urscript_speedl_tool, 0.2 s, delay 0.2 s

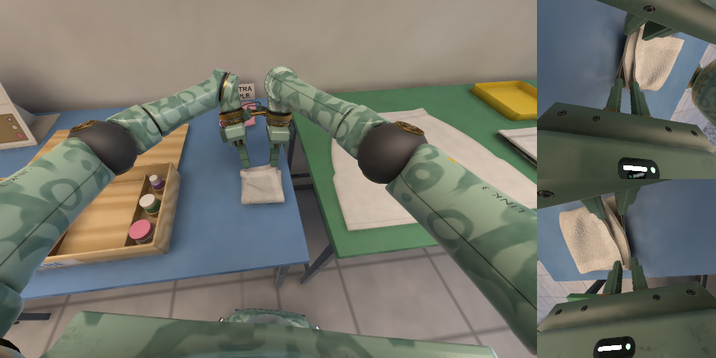R 16 439 391, -8 96 -26, -11 25 96, 16. L -69 437 382, 20 89 -41, 9 -43 -90, 16. Base. Head 4 54. Camera 487, 0 81 59, 100 0 0

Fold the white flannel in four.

speedl(in_tool([0.007, -0.003, -0.021, -0.02, -0.01, 0.00]), a=5) # right
rq_move(217) # right
speedl(in_tool([0.002, 0.006, -0.022, 0.08, 0.00, 0.01]), a=5) # left
rq_move(219) # left
set_base([0.000, 0.000, 0.00])
set_head([0.00, 0.00])
